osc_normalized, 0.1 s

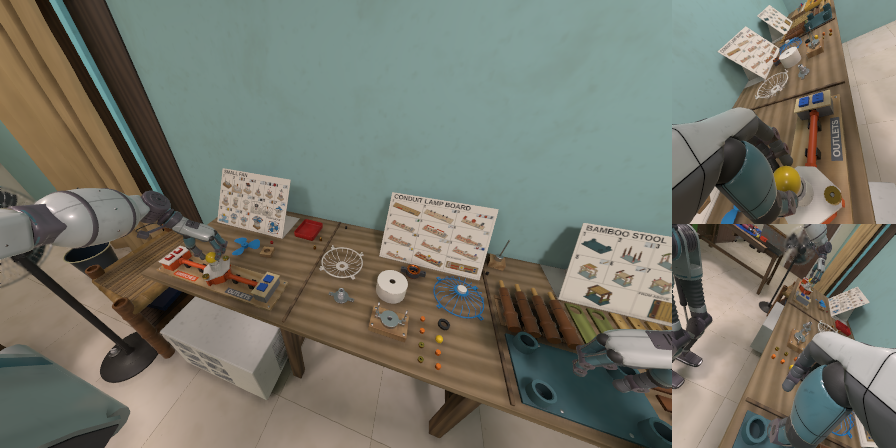R 485 -428 1020, 0 -1 -100, 8 100 -1, 27, tips 21 25 154, 22 91 155, 9 55 92. L 552 699 935, 1 0 -100, -51 86 0, 34, tips 20 -31 153, 34 -84 154, 9 -87 154. Base. Camera 127 29 1551, 76 27 -60, 34 -94 0

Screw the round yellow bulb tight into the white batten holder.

[0.000, 0.000, 0.000, 0.000, 0.000, 0.000, 0.54, 0.000, 0.000, 0.000, 0.000, 0.000, 0.000, 0.000, 0.000, 0.000, 0.003, 0.000, 0.005, 0.000, 0.000, 0.000, 0.39, 0.000, 0.024, 0.000, -0.001, -0.014, 0.000, 0.000, -0.014, 0.000, 0.000, 0.000, 0.000]
